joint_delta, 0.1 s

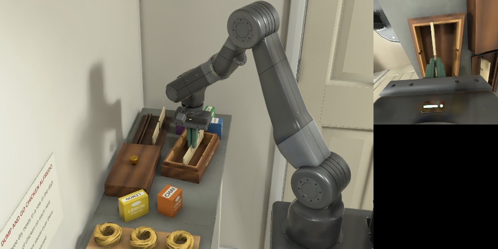R joints 31 40 89 0 51 69, 441 -306 79, -1 1 -100, 98 -18 -1, 4. Torso joints 511. Base. Camera 236 1139 1051, 13 -84 -52, -99 -16 0

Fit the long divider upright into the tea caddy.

R500501502500497500496 B500500500
